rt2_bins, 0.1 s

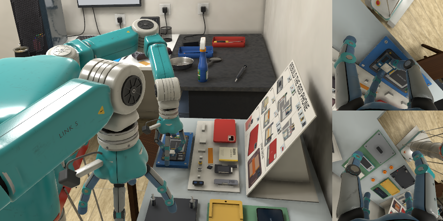R 316 -329 285, 0 0 -100, 0 100 0, 126, tips 0 -73 123, 72 0 123, 0 72 123, -72 0 123. L 369 220 40, 0 1 -100, -99 12 0, 23, tips 0 18 124, 84 0 117, 0 -19 124, -84 0 117. Base. Camera 410 -782 687, -4 89 -45, 100 2 -5

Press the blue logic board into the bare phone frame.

0 128 128 128 128 128 128 0 128 128 128 128 128 128 128 128 128 128 128 128 128 128 128 128 128 128 238 128 128 128 128 128 128 128 128 128 128 128 128 128 128 128
